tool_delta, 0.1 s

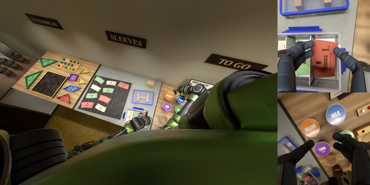R 343 738 308, 10 99 11, 78 -1 -63, 40, tips 0 -29 145, 12 27 147, -12 28 147. L 53 877 163, 1 86 51, 96 14 -25, 41, tips 0 29 145, 12 -29 146, -12 -29 147. Base. Camera 954, 0 91 41, 100 0 0

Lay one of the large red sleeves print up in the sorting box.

R500500500500500500501t500500500i500500500m500500500 L496500506500500500485t500498500i500501500m500501500 B500500500
